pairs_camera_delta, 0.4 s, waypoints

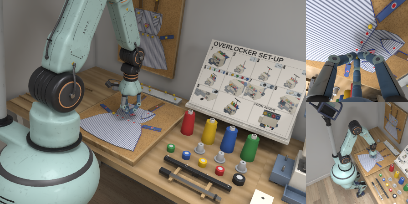R -104 36 1168, -10 87 49, 53 -37 76, 4, tips 0 -10 145, 9 5 146, -9 5 146. Base. Camera 668, 9 -87 -49

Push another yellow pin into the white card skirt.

position x=+0 y=+4 z=+2 rotation rx=-0.3 ry=+0.0 rz=-0.1 grip=+1 thumb thumb_x=+0 thumb_y=+15 thumb_z=-9 index index_x=-20 index_y=-11 index_z=-14 middle middle_x=+21 middle_y=-12 middle_z=-15 | base forward=+0 left=+0 turn_left=+0.0
